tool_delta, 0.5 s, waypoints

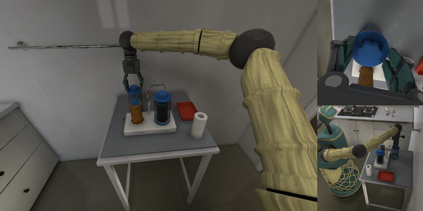R -141 322 638, -1 100 -1, 100 1 1, 70. Camera 508, 0 58 81, 100 0 0

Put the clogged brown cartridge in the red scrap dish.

R492501460500500500500
